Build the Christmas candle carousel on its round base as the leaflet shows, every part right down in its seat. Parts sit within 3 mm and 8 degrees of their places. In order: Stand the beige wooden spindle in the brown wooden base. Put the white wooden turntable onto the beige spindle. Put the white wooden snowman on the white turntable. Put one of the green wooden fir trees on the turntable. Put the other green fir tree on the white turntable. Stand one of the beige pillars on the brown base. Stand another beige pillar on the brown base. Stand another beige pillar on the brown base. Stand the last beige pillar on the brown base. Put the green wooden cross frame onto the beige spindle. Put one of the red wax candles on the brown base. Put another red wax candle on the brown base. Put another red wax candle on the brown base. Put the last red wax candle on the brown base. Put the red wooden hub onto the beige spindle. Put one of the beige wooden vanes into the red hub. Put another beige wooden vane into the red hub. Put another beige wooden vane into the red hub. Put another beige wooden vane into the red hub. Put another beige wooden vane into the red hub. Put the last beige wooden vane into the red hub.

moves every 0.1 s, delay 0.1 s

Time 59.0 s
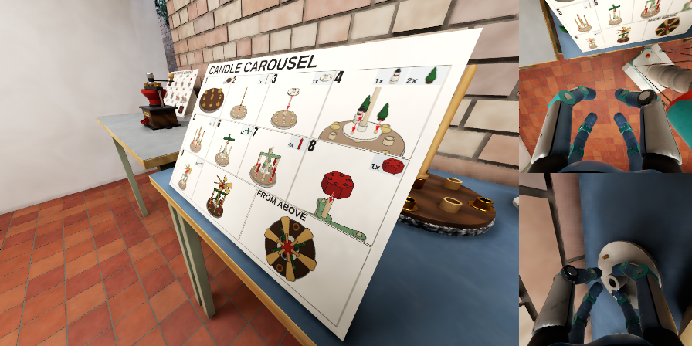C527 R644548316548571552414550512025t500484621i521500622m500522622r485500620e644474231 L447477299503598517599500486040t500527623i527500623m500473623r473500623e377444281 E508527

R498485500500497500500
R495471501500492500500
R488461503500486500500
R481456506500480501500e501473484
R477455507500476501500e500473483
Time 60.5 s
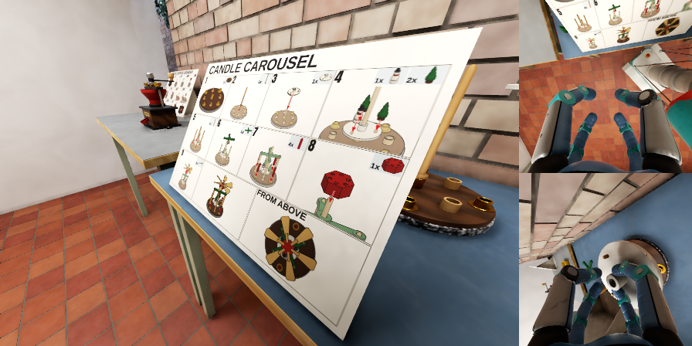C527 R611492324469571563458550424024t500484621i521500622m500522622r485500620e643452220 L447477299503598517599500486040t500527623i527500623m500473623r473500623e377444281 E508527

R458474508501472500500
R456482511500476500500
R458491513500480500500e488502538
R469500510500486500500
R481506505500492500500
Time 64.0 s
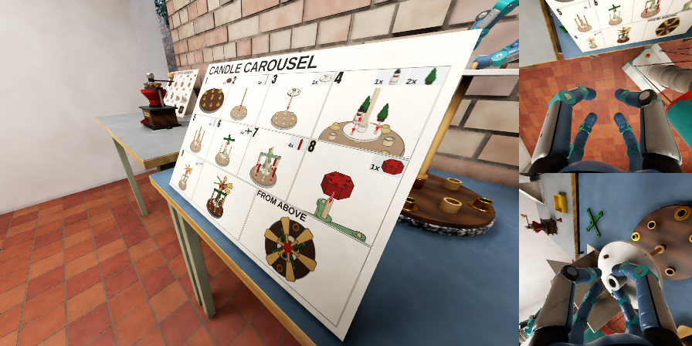C527 R583491331440570538503550413024t500484621i521500622m500522622r485500620e638458242 L447477299503598517599500486040t500527623i527500623m500473623r473500623e377444281 E508527

R499534499
R500535499
R500533499
R500532499
R499532499
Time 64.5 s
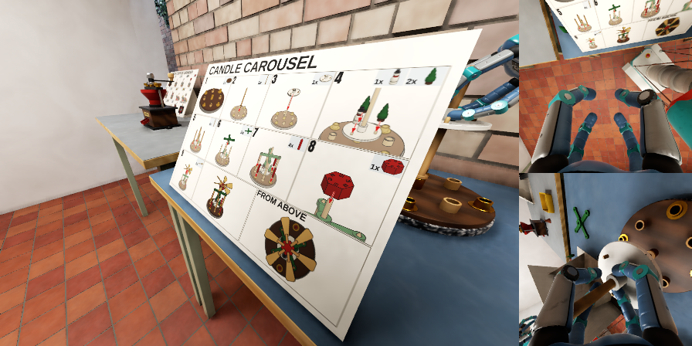C527 R583510331440571538502549413024t500484621i521500622m500522622r485500620e639466243 L447477299503598517599500486040t500527623i527500623m500473623r473500623e377445281 E508527

R500533499
R500532499e499511503
R500527499
R500521499
R500517499
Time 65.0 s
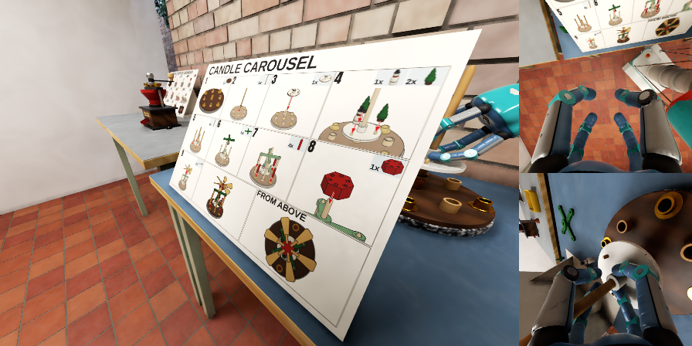C527 R583528331440571538502549413024t500484621i521500622m500522622r485500620e639473245 L447477299503598517599500486040t500527623i527500623m500473623r473500623e377445281 E508527

R500512500
R500506499
hold
R500499499
hold
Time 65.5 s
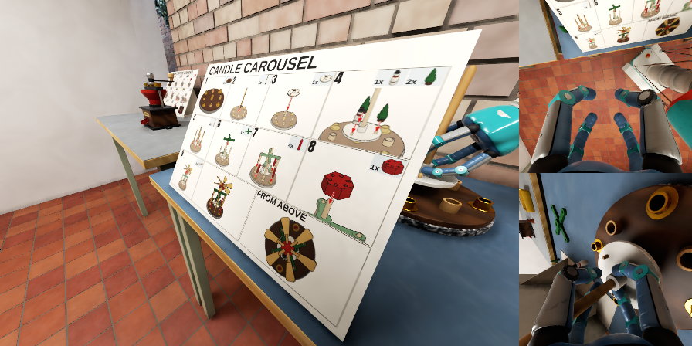C527 R583534331440571538502549413024t500484621i521500622m500522622r485500620e638476245 L447477299503598517599500486040t500527623i527500623m500473623r473500623e377445281 E508527

hold
hold
hold
hold
hold
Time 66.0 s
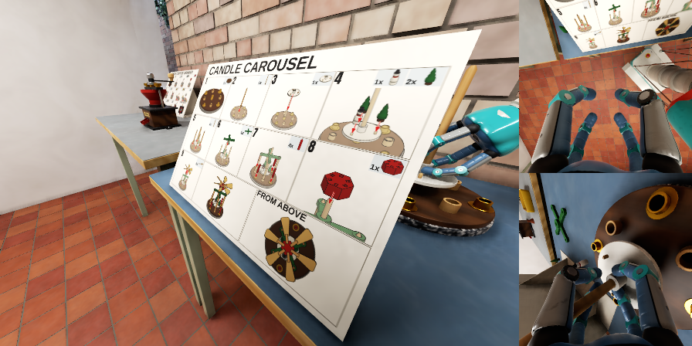C527 R583534331440571538502549413024t500484621i521500622m500522622r485500620e638476245 L447477299503598517599500486040t500527623i527500623m500473623r473500623e377445281 E508527

hold
hold
R499498499m500493497
R499497499t500497501i496500499m500496499r496500501
R500497500t500491502i503500500m500502500r490500503
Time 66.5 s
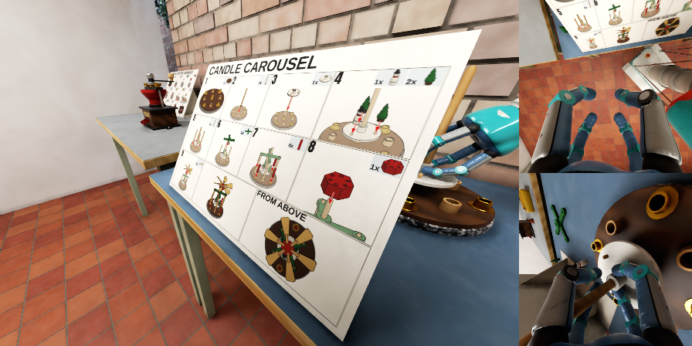C527 R583534331440571538502549413024t500484621i521500622m500522622r485500620e638476245 L447477299503598517599500486040t500527623i527500623m500473623r473500623e377445281 E508527

Rt500489502i506500501m500505501r488500503
Ri507500500m500505500r490500502
R500498499i506500501m500505500
Ri502500500m500502500
hold
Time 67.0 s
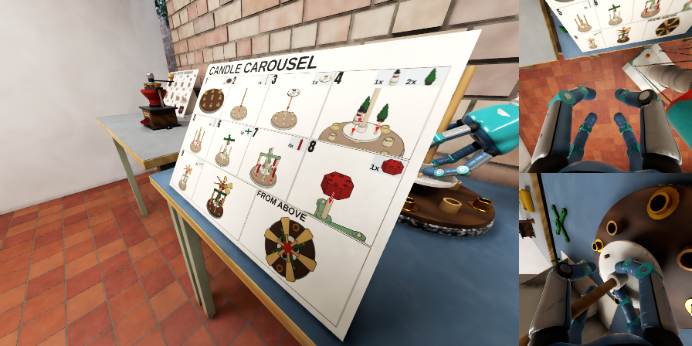C527 R583534331440571538502549413041t500473623i528500623m500527623r473500623e638476245 L447477299503598517599500486040t500527623i527500623m500473623r473500623e377445281 E508527

hold
R507490495
R515481490
R519476487
R520473485
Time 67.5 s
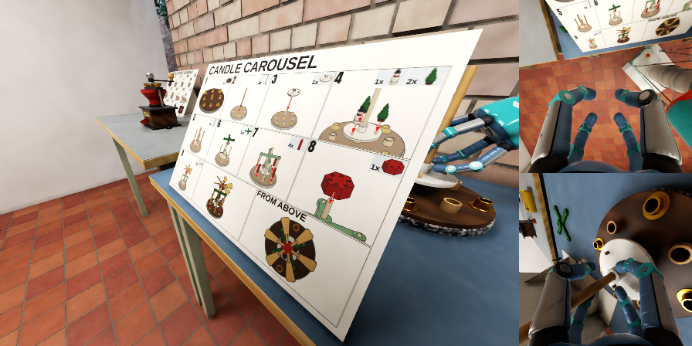C527 R586530329440571538502549413042t500473623i528500623m500528623r472500623e640473242 L447477299503598517599500486040t500527623i527500623m500473623r473500623e377445281 E508527

R520465482t500504499i493500498m500493498r507500498
R517458479t500501500i498500500m500498500r502500500
R506454478499500499500t500506498i492500497m500491497r508500497
R492454479497500497500t500499501i502500501m500502501r498500501
R477456483497500495500i502500501
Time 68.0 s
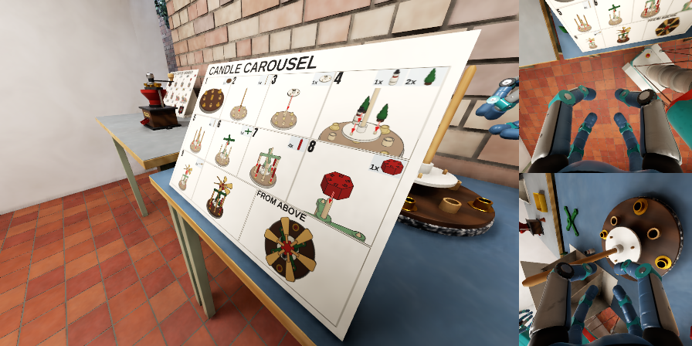C527 R595510319441571538503549413035t500475622i524500622m500524622r476500622e644463229 L447477299503598517599500486040t500527623i527500623m500473623r473500623e377445281 E508527

R467461488497501495500
R459467495496501495500
R454473503496501494500
R453481513496501493500
R454489521496501493500e476492550
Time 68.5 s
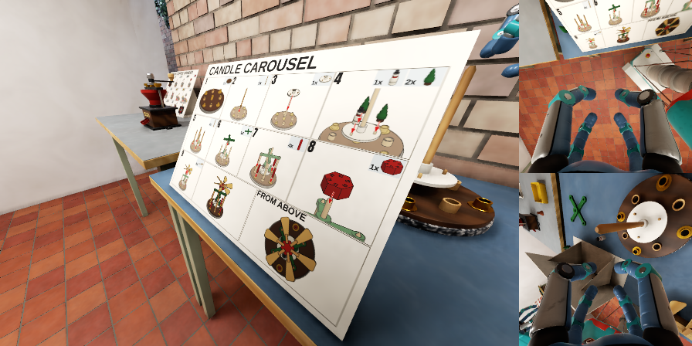C527 R576491315449579534506542410039t500474623i526500623m500526623r474500623e640454235 L447477299503598517599500486040t500527623i527500623m500473623r473500623e377445281 E508527

R457499528496501494500e470493552
R460508532496501494500
R463518531496501494500
R466526528496501494500
R469533524497501494500
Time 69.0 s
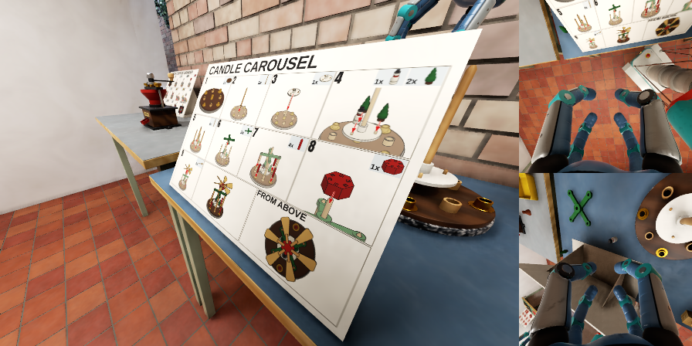C527 R554493330460587527509533406039t500474623i526500623m500526623r474500623e624453262 L447477299503598517599500486040t500527623i527500623m500473623r473500623e377444281 E508527

R472537521498501495500
R476541516498501496500
R481545512498501496500
R486548509
R489548506
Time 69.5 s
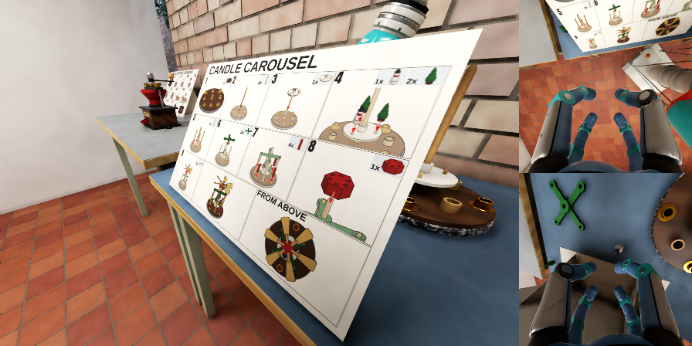C527 R539515341469592522510527404039t500474623i526500623m500526623r474500623e607461278 L447477299503598517599500486040t500527623i527500623m500473623r473500623e377444281 E508527

R494543503
R497535501
R499520499
R500506499
hold
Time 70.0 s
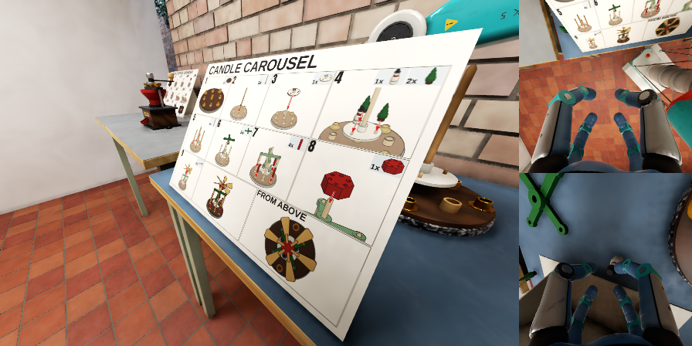C527 R536537343470593522510527404039t500474623i526500623m500526623r474500623e603473281 L447477299503598517599500486040t500527623i527500623m500473623r473500623e377444281 E508527

R500499499
hold
hold
hold
R500511499e497503502
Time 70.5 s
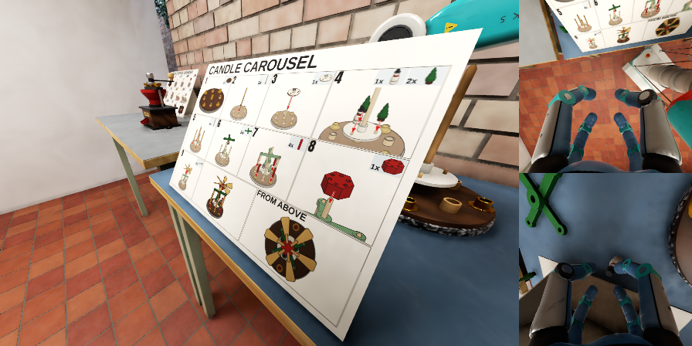C527 R536537343470592523510527404039t500474623i526500623m500526623r474500623e603473281 L447477299503598517599500486040t500527623i527500623m500473623r473500623e377444281 E508527

R499524500t500503500i497500500m500497500r503500500
R499528500t500504499i495500499m500495499r505500499
R500526499t500502500i498500500m500497500r503500500
R500516498500500499500t500504498i495500498m500495498r505500498
Rt500500501i501500500m500500501r500500501
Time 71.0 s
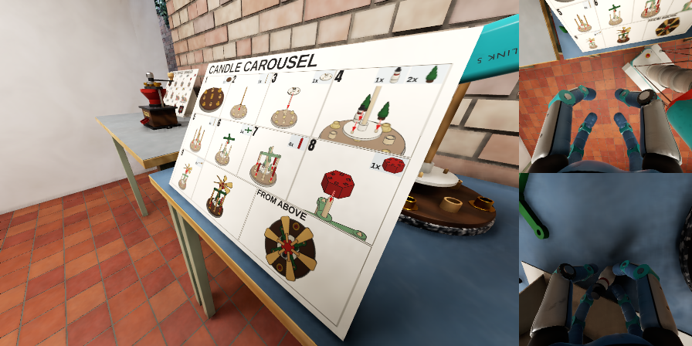C527 R536550343470593522510527404032t500477623i523500623m500523623r477500623e601478282 L447477299503598517599500486040t500527623i527500623m500473623r473500623e377444281 E508527

R500498500500500500500i501500501
Rt500502501i499500501m500498501r501500501
Rt500505500i497500501m500495500r505500500
Rt500506500i495500500m500494500
Rt500506500i495500500m500495500r505500500
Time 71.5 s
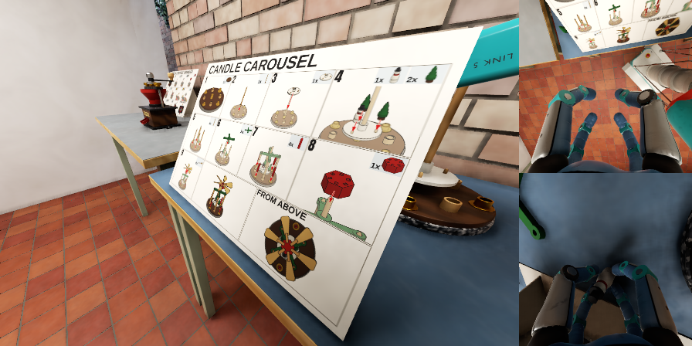C527 R536550343470593522510526404025t500481623i521500623m500520623r480500623e601479282 L447477299503598517599500486040t500527623i527500623m500473623r473500623e377444281 E508527

Rt500506500i495500500m500495500r505500500
Rt500502500i495500500m500494500r505500500
Rt500500499i495500500m500499499r501500500
Rt500505498i496500498m500495497r504500498
Rt500510496i491500495m500489494r510500495
Rt500513494i486500492m500483492r516500492
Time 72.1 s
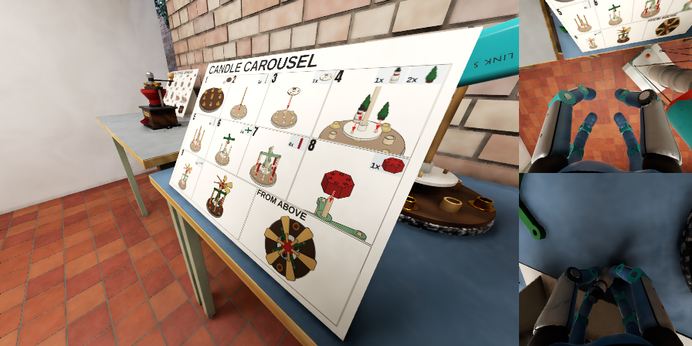C527 R536550343470593522510526404020t500484624i516500624m500517624r483500624e601479282 L447477299503598517599500486040t500527623i527500623m500473623r473500623e377444281 E508527

Rt500510495i489500494m500486494r513500494
hold
hold
R500487500500504500500
R502473501500509500500
